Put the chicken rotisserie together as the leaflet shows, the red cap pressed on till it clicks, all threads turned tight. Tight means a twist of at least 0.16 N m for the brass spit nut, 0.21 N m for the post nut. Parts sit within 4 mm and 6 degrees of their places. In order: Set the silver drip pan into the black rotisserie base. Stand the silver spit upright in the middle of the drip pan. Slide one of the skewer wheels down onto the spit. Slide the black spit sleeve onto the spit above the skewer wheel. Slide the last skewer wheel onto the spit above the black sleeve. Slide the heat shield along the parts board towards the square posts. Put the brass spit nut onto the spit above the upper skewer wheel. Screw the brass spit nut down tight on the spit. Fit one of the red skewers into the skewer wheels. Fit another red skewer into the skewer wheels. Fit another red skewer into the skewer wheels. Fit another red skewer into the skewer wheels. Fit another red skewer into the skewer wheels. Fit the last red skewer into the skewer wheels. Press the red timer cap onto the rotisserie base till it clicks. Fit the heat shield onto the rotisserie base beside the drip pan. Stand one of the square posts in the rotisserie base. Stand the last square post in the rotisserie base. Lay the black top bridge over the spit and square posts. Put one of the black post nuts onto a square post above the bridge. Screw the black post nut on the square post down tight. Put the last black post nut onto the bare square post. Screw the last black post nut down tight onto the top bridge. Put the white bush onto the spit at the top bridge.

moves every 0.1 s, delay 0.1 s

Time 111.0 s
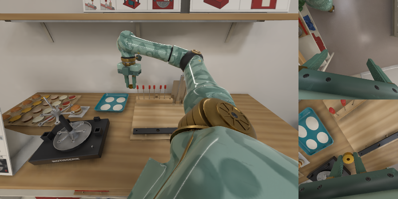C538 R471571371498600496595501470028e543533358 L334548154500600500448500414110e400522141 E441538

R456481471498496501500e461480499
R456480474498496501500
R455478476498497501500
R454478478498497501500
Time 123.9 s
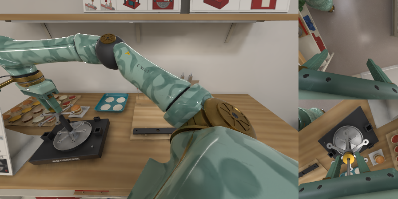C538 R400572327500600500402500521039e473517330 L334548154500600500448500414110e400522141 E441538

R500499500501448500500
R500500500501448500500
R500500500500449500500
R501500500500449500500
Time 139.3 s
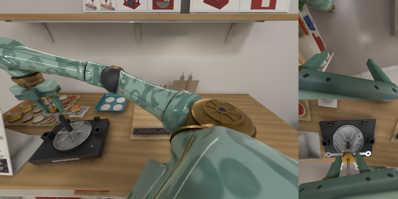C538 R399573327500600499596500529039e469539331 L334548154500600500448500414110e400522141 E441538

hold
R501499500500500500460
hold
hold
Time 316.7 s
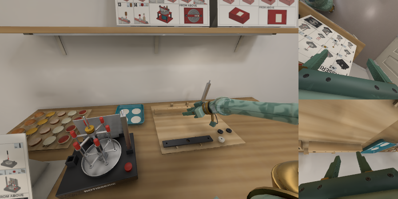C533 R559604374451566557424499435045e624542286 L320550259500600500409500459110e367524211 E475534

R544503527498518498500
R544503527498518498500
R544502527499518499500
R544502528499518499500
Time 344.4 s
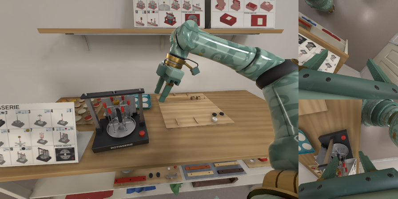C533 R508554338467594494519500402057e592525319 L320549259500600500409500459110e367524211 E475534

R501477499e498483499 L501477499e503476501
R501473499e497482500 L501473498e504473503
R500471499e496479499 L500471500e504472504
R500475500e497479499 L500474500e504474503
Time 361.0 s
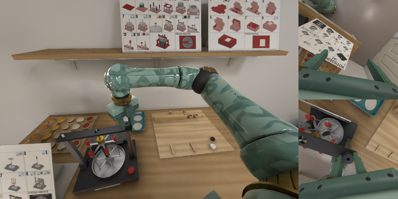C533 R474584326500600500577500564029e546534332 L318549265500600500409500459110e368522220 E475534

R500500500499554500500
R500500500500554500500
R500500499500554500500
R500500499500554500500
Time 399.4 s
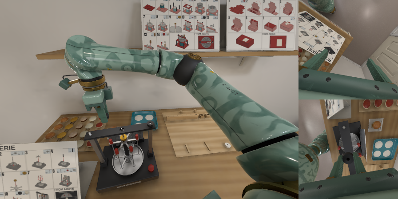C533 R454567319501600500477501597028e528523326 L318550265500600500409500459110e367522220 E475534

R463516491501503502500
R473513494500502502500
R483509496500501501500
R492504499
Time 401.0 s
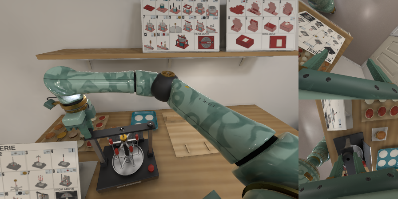C533 R438583316500600500481500598028e511534321 L318550265500600500409500459110e367522220 E475534

hold
R501499499
hold
R501500500
R500502500
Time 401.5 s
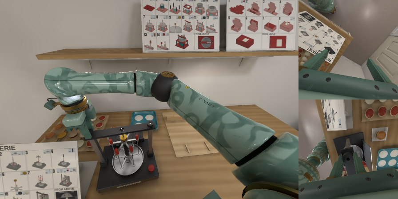C533 R438584316499600500481500598028e511534321 L318550265500600500409500459110e367522220 E475534

hold
hold
hold
R501500499500514500500
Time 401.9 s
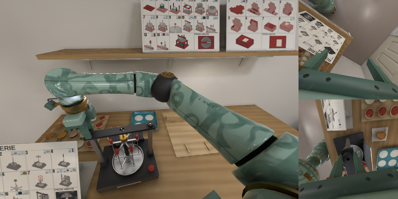C533 R438584316500600500481500598028e511534321 L318550265500600500409500459110e367522220 E475534

R501500499500529500500
R501500500500542500500
R500500500500550500500e499482496
R500500499500554500500
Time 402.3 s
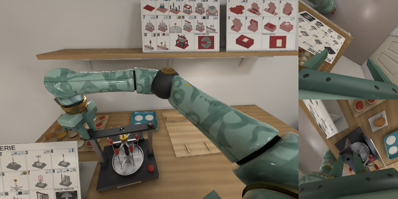C533 R438584316499600500528500596028e511531321 L318550265500600500409500459110e367522220 E475534

R500500499500555500500
R500500499500555500500e499480493
R500500500500554500500
R500500500500554500500
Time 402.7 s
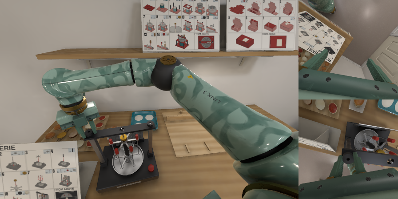C533 R438584316500600500589500546028e511522318 L318550265500600500409500459110e367522220 E475534

R500500500500555500500
R500500500500555500500
R501500500500555500500e499493496
R501500500500555500500e500498499
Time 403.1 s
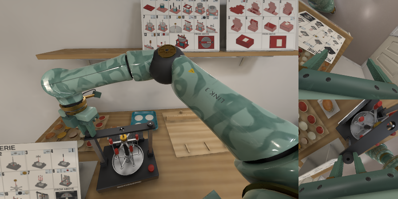C533 R438584316500600500594500466028e510516315 L318550265500600500409500459110e367522220 E475534

R500500500500555500500e500499499
R500500500500555500500e499500499
R501500500500555500500e500502501
R501500500500555500500e499502501
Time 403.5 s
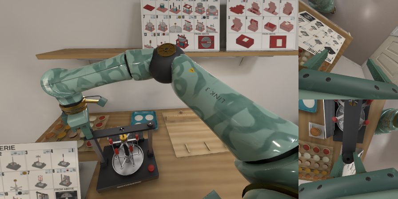C533 R438584316500600500540500408028e509515314 L318550265500600500409500459110e367522220 E475534

R501501500500555500500e500502501
R501501500500555500500e500500500
R501501500500555500500e501498499
R501501500500555500500e500500500
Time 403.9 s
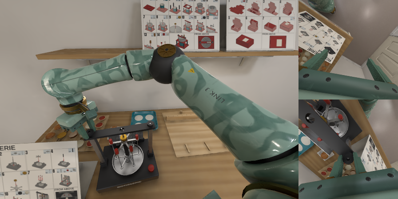C533 R438584316500600500460500408028e509516315 L318550265500600500409500459110e367522220 E475534

R501501500500555500500e500504502
R501501500500555500500e500502501
R501501500500554500500e499499499
R501501500500554500500e500500500
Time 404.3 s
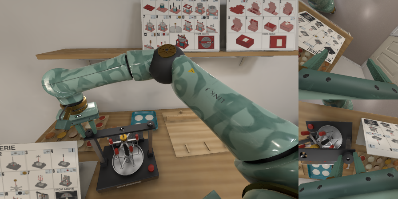C533 R438584316500600500406500466028e510516315 L318550265500600500409500459110e367522220 E475534

R501501500500555500500e500500500
R501501500500555500500
R501500500500554500500
R501500499500546500500
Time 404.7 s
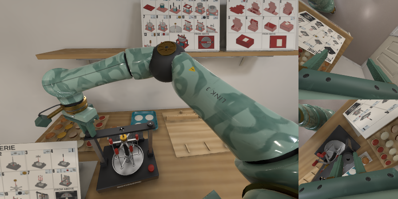C533 R438584316500600500411500545028e509514314 L318550265500600500409500459110e367522220 E475534

R501500499500536500500
R501500500500520500500
R500500500500507500500
hold
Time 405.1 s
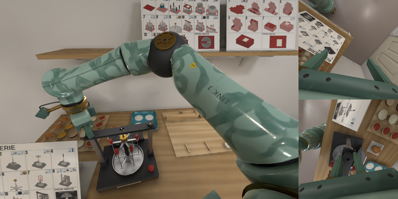C533 R438584316500600500438500579028e508510311 L318550265500600500409500459110e368522220 E475534

hold
R501500500500500500512
hold
hold
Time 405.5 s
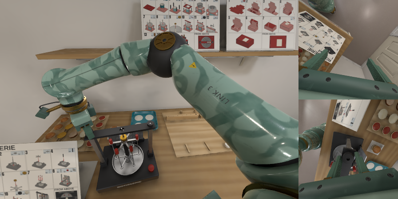C533 R438584316500600500439500579040e508510310 L318550265500600500409500459110e368522220 E475534

hold
R500500499500498500500
R500499499500486500500
R500499499500472500500
R501499500500459500500
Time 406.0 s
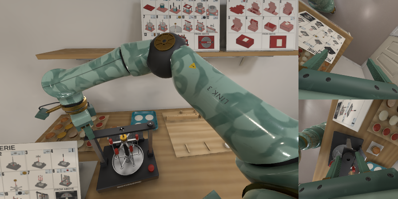C533 R438584316500600500432500573040e508510311 L318550265500600500409500459110e368522220 E475534

R501500500500449500500
R501500500500445500500
R500500500500445500500
R500500500500445500500
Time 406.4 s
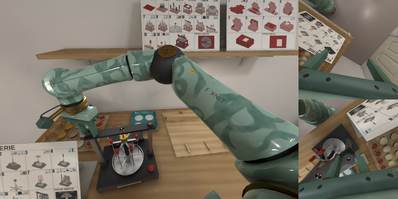C533 R438584316500600500401500512040e510517316 L318550265500600500409500459110e367522220 E475534

R500499500500445500500
R500500500500445500500
R500500499501445500500
R500500499501445500500
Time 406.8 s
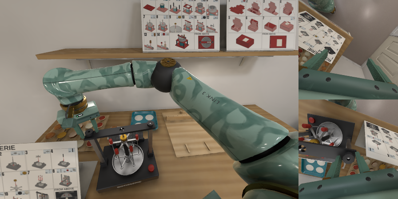C533 R438584316500600500424500435040e511525319 L318550265500600500409500459110e368522220 E475534

R500500499500445500500
R501500500500444500500
R501500500500444500500
R500500499500445500500
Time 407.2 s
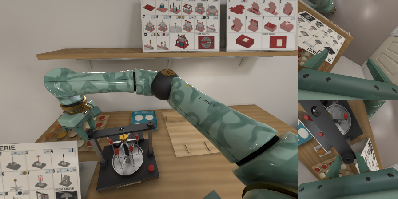C533 R438584316499600500496500400040e511533321 L318550265500600500409500459110e368522220 E475534

R500500499501445500500
R500499499501445500500
R501499499501445499500
R501500499500445500500
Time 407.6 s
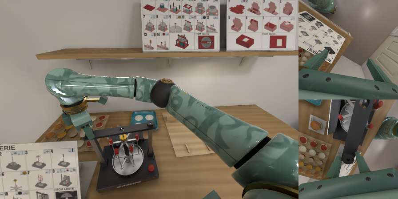C533 R438584316499600500571501429040e510540321 L318550265500600500409500459110e368522220 E475534

R500500499500445500500
R500500499500444500500
R501500499501444500500
R501500500501445500500
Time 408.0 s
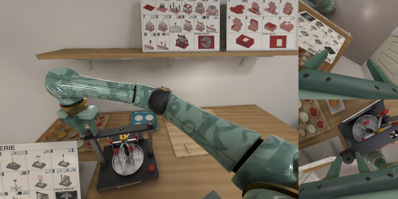C533 R438584316499600500600501504040e509547320 L318550265500600500409500459110e367522220 E475534

R501500500500445500500e498507498
R501500500500445500500e499503499
R501499500501445500500e500499500
R501499500500445500500e500499500
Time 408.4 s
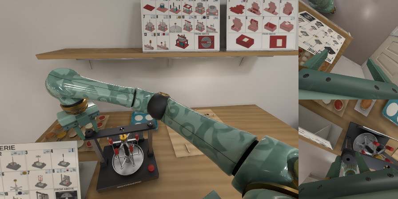C533 R438584316500600500565501576040e508551319 L318550265500600500409500459110e368522220 E475534

R501499500500445500500e499500500
R500500500500444500500e500499500
R500500500500445500500
R501499500500454500500
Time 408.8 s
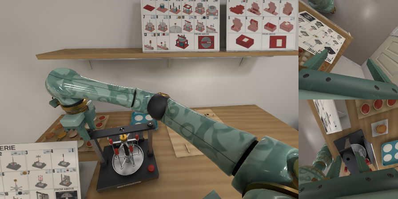C533 R438584316500600500488500599040e508551319 L318550265500600500409500459110e367522220 E475534

R501500499500465500500
R500500500500480500500
R500500500500493500500
hold
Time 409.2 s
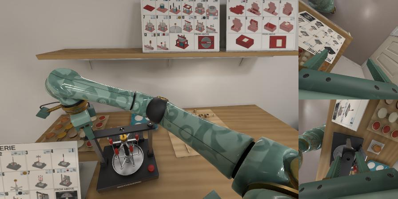C533 R438584316500600500439500579040e507554318 L318550265500600500409500459110e367522220 E475534

R501499499
hold
R501499500500500500460
R501500500
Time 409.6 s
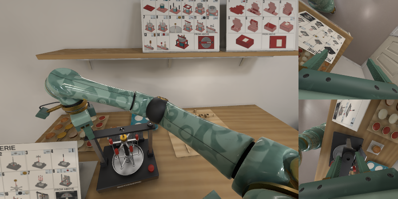C533 R438584316500600500439500579040e507554318 L318550265500600500409500459110e367522220 E475534

hold
hold
R500500499500503500500
R500500499500514500500
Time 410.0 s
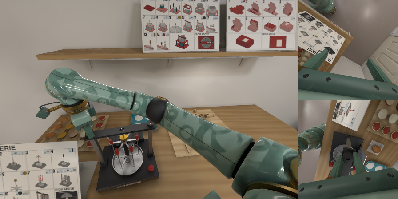C533 R438584316500600500439500579028e507554318 L318550265500600500409500459110e367522220 E475534

R501500499500527500500
R501500500500541500500
R500500500500551500500
R500500499500555500500
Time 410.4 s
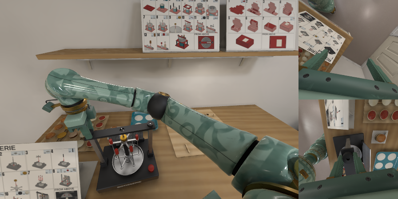C533 R438584316500600500482500598028e508551319 L318550265500600500409500459110e367522220 E475534

R500500499500555500500
R500500499500555500500
R500500500500555500500
R500500500500555500500
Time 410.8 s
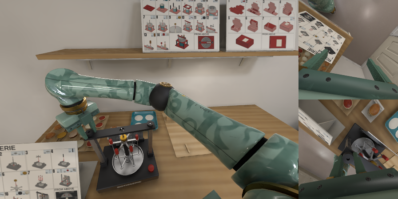C533 R438584316500600500560500580028e509543321 L318550265500600500409500459110e367522220 E475534

R500500500500556500500
R500500500500556500500
R500500500500555500500
R500500500500555500500
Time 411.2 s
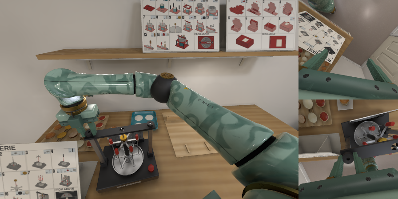C533 R438584316500600500599500510028e510535321 L318550265500600500409500459110e367522220 E475534

R500500500500555500500
R500500500500555500500
R500500500500555500500
R500500500500556500500
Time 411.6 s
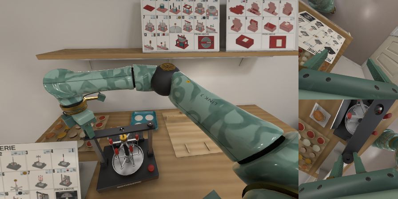C533 R438585316500600500575500434028e511528320 L318550265500600500409500459110e367522220 E475534

R501500500500556500500
R501500500500555500500
R501500500500555500500
R501500500500555500500
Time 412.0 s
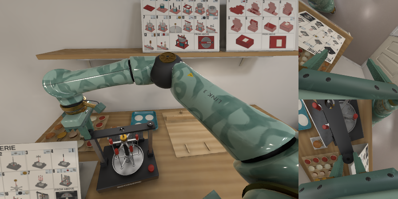C533 R438585316500600500503500400028e510520317 L318550265500600500409500459110e367522220 E475534

R501500501500556500500e498488493
R501500500500556500500e498496497
R501500500500555500500e500500500
R501500500500555500500e500500500
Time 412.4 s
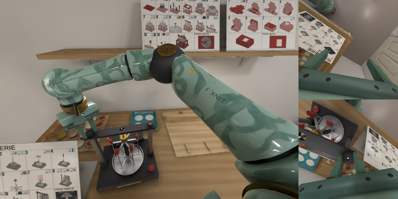C533 R438584316500600500428500431028e510515315 L318550265500600500409500459110e368522220 E475534

R501500500500556500500e500500500
R501500500500556500500e500500500
R501500500500555500500e500500500
R501500500500555500500
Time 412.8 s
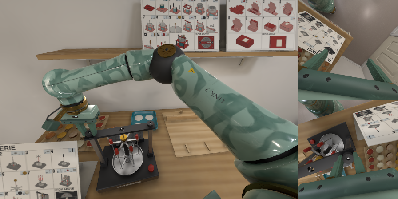C533 R438585316500600500400500506028e510515315 L318550265500600500409500459110e367522220 E475534

R501500499500554500500
R501500499500547500500
R501500499500536500500
R501500499500520500500
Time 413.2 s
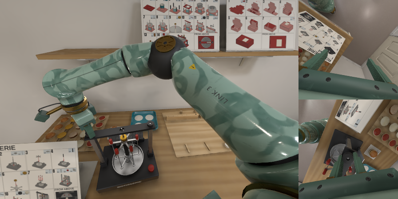C533 R438585316500600500430500572027e509511312 L318550265500600500409500459110e367522220 E475534

hold
R500500500
hold
hold
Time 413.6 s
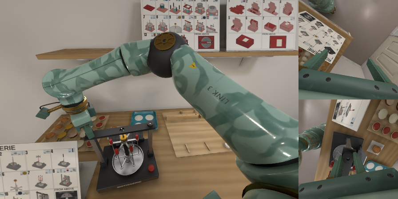C533 R438585316500600500439500579027e508510311 L318550265500600500409500459110e367522220 E475534

R501500500500500500512
hold
hold
hold
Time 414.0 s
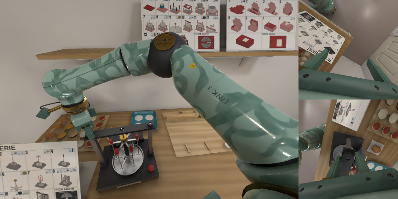C533 R439585316500600500439500579039e508510311 L318550265500600500409500459110e367522220 E475534

R500499499500498500500
R500499499500487500500
R500499500500474500500
R500500500500462500500
R500500500500453500500
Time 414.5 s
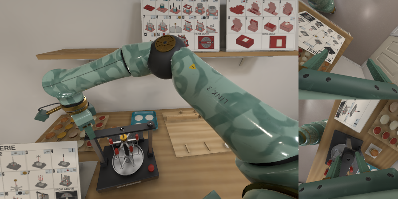C533 R438585316500600500425500566039e509512312 L318550265500600500409500459110e368522220 E475534

R501500500500449500500
R501500500500449500500
R500500499500449500500
R500500500500448500500
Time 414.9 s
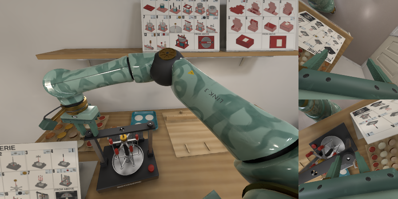C533 R438585316500600500400500499039e510519316 L318550265500600500409500459110e367522220 E475534

R500500500500448500500
R500500500500449500500
R500499499500449500500
R500499499501449500500
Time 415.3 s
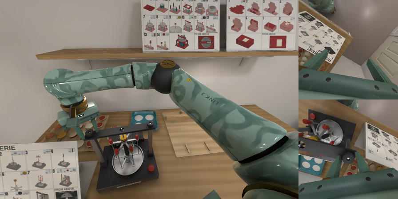C533 R438585316500600500429500429039e511526319 L318550265500600500409500459110e367522220 E475534

R500500499501448500500
R501500500500448500500
R501500500500449500500
R500500499500449500500
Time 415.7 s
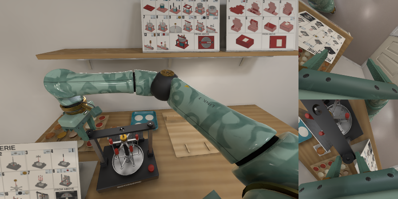C533 R438584316500600500499500400039e511533321 L318550265500600500409500459110e367522220 E475534

R500500499500449500500
R500500499500449500500
R501500499501448500500
R501500499501450500500
